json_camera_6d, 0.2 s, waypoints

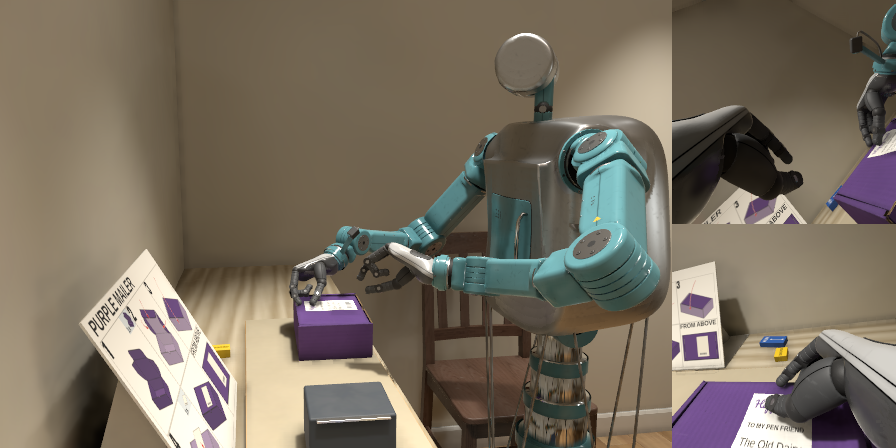R -66 171 1293, -2 72 -69, -100 0 3, 6, tips 15 33 125, 15 64 125, 6 44 74. L 61 113 1124, -79 55 29, 53 84 -15, 5, tips 15 -32 124, 15 -61 125, 7 -43 74. Base. Camera 456, 0 -99 -15
{"right": {"position": [-0.066, 0.171, 1.293], "rotation": [-0.023, -0.695, -0.719, -0.999, -0.002, 0.034], "gripper": 0.006, "thumb": [0.015, 0.033, 0.125], "index": [0.015, 0.064, 0.125], "middle": [0.006, 0.044, 0.074]}, "left": {"position": [0.061, 0.113, 1.124], "rotation": [0.320, -0.037, 0.947, 0.527, 0.837, -0.145], "gripper": 0.005, "thumb": [0.015, -0.032, 0.124], "index": [0.015, -0.061, 0.125], "middle": [0.007, -0.043, 0.074]}, "base": [0.000, 0.000, 0.000]}

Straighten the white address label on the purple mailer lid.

{"right": {"position": [-0.058, 0.163, 1.293], "rotation": [-0.025, -0.690, -0.723, -0.999, -0.001, 0.035], "gripper": 0.006, "thumb": [0.012, 0.033, 0.124], "index": [0.014, 0.064, 0.126], "middle": [0.006, 0.044, 0.074]}, "left": {"position": [0.060, 0.113, 1.123], "rotation": [0.319, -0.037, 0.947, 0.528, 0.837, -0.145], "gripper": 0.005, "thumb": [0.015, -0.033, 0.124], "index": [0.015, -0.061, 0.125], "middle": [0.007, -0.043, 0.074]}, "base": [0.000, 0.000, 0.000]}
